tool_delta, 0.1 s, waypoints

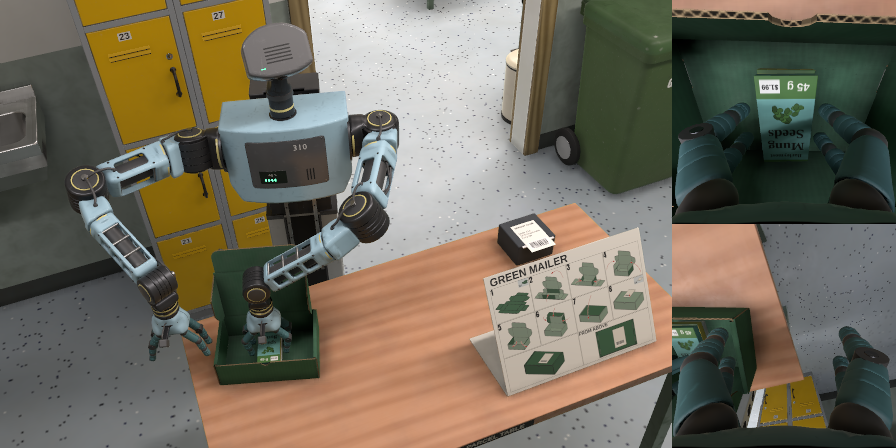R -481 1286 1059, 0 100 0, -100 0 -5, 112, tips 19 -66 131, 19 65 131, -19 66 131, -19 -66 131. L -283 1379 1132, 0 100 0, -100 0 -5, 71, tips 18 44 131, 19 -43 131, -19 -44 131, -19 43 131. Base. Camera 2223, -5 65 75, 100 8 0

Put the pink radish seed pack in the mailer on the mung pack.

R500500500t500501500i500500500m500500500r500501500 L508492447500500500501t500501500i500499500m500499500r500500500 B500500500
